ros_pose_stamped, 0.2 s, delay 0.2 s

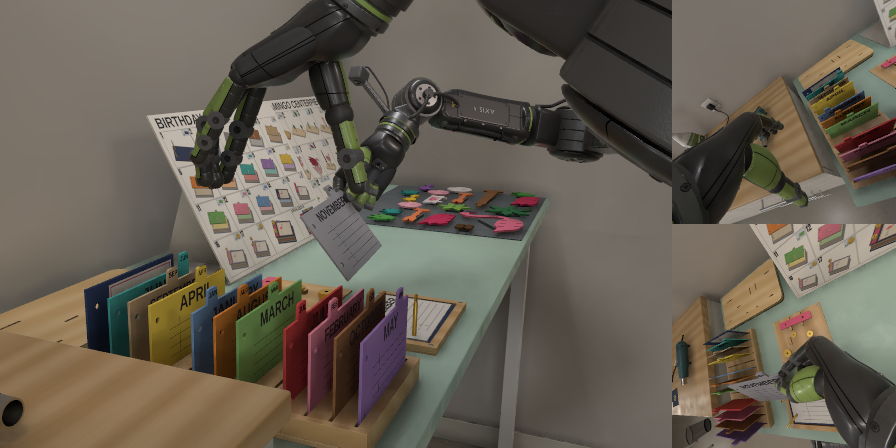R 524 -181 140, -8 94 -33, 68 -19 -71, 0, tips 14 42 124, 16 53 125, 7 45 62, -10 42 56, -22 42 51. L 457 239 240, 0 0 -100, -100 0 0, 96, tips 15 12 123, 21 -106 124, 4 -106 125, -13 -107 122, -28 -104 102. Base. Camera 261 763 331, 27 -93 -23, -96 -29 2
right_pose: {position: {x: 0.5243, y: -0.1809, z: 0.1402}, orientation: {x: -0.749, y: -0.322, z: -0.183, w: 0.550}}
right_gripper: {position: 0.0000}
right_thumb: {thumb_x: 0.0144, thumb_y: 0.0416, thumb_z: 0.1237}
right_index: {index_x: 0.0165, index_y: 0.0531, index_z: 0.1248}
right_middle: {middle_x: 0.0065, middle_y: 0.0453, middle_z: 0.0623}
right_ring: {ring_x: -0.0104, ring_y: 0.0424, ring_z: 0.0561}
right_little: {little_x: -0.0218, little_y: 0.0416, little_z: 0.0511}
left_pose: {position: {x: 0.4567, y: 0.2386, z: 0.2403}, orientation: {x: 0.707, y: -0.707, z: -0.001, w: 0.001}}
left_gripper: {position: 0.0960}
left_thumb: {thumb_x: 0.0151, thumb_y: 0.0120, thumb_z: 0.1231}
left_index: {index_x: 0.0211, index_y: -0.1056, index_z: 0.1242}
left_middle: {middle_x: 0.0040, middle_y: -0.1062, middle_z: 0.1253}
left_ring: {ring_x: -0.0125, ring_y: -0.1069, ring_z: 0.1215}
left_little: {little_x: -0.0281, little_y: -0.1044, little_z: 0.1022}
base: {forward: 0.0000, left: 0.0000, turn_left: 0.000}

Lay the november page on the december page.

right_pose: {position: {x: 0.4914, y: -0.2027, z: 0.1177}, orientation: {x: -0.772, y: -0.184, z: -0.026, w: 0.608}}
right_thumb: {thumb_x: 0.0182, thumb_y: 0.0644, thumb_z: 0.1124}
right_index: {index_x: 0.0214, index_y: 0.0304, index_z: 0.1130}
right_middle: {middle_x: 0.0065, middle_y: 0.0453, middle_z: 0.0621}
right_ring: {ring_x: -0.0106, ring_y: 0.0427, ring_z: 0.0558}
right_little: {little_x: -0.0214, little_y: 0.0415, little_z: 0.0510}
left_pose: {position: {x: 0.4566, y: 0.2386, z: 0.2403}, orientation: {x: 0.707, y: -0.707, z: -0.001, w: 0.001}}
base: {forward: -0.0001, left: 0.0002, turn_left: 0.000}
